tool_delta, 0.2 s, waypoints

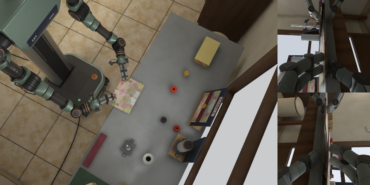R -146 1427 385, 93 8 36, 7 -100 3, 18, tips 0 -18 145, 12 17 147, -12 17 146. L -76 1423 511, 19 7 -98, -1 100 7, 0, tips 0 9 145, 12 -6 146, -12 -6 146. Base. Camera 2189, 1 96 28, 100 -1 0

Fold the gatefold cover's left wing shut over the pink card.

R499500501500500500491t500503500i500496500m500495500 L500500500500500500500t500480489i500515493m500515493 B500500500
